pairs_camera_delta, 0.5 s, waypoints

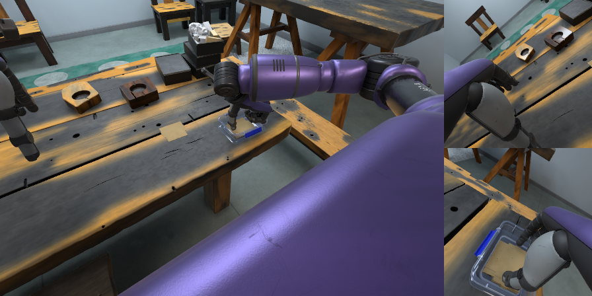R 100 -122 989, -9 58 81, 84 -39 37, 53, tips 26 27 217, 26 137 220, 11 76 130, -17 70 116, -37 69 104. L -481 -54 530, -1 69 73, 56 61 -57, 168, tips 26 19 216, 37 -182 218, 7 -183 219, -22 -184 213, -49 -181 180. Camera 686, 1 -69 -73

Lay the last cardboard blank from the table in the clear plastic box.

R: position x=-32 y=-47 z=-53 rotation rx=-0.2 ry=+0.0 rz=+0.0 grip=+7 thumb thumb_x=+0 thumb_y=-5 thumb_z=+0 index index_x=+0 index_y=+4 index_z=+0 middle middle_x=+0 middle_y=+0 middle_z=-1 ring ring_x=+0 ring_y=+0 ring_z=+0 little little_x=+0 little_y=+0 little_z=+0 | L: position x=+0 y=+0 z=+0 rotation rx=+0.1 ry=+0.0 rz=+0.0
